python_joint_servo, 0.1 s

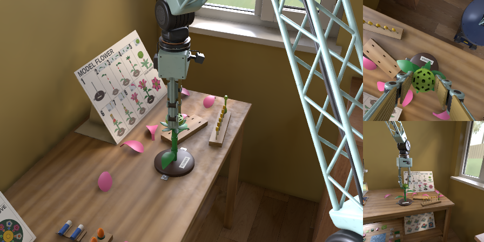R joints 37 30 106 0 44 128, 613 -432 200, 0 0 -100, -27 96 0, 57. Torso joints 31. Base. Camera 181 591 943, 31 -77 -57, -93 -38 1
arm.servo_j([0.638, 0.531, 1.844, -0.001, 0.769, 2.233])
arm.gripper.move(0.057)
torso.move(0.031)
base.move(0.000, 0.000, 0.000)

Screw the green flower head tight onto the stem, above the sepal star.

arm.servo_j([0.638, 0.532, 1.845, 0.000, 0.767, 2.599])
arm.gripper.move(0.055)
